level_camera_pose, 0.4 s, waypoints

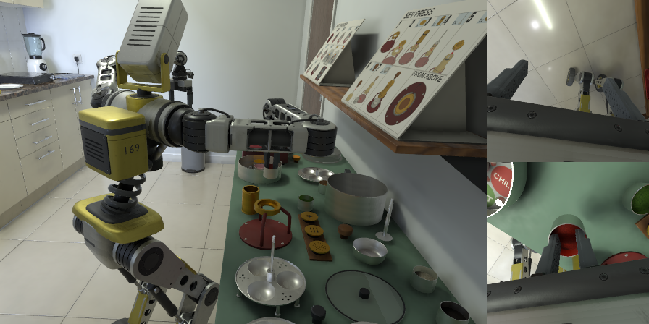R 114 417 1060, 0 100 0, 80 0 -60, 24. L -274 299 1470, 0 100 0, 77 0 -63, 110. Base. Camera 534, 1 36 93, 100 -4 0
R528604515500600500580500440024 L431575618500600500577500437110 B500500500

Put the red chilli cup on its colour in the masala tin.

R523602539500600500573500432029
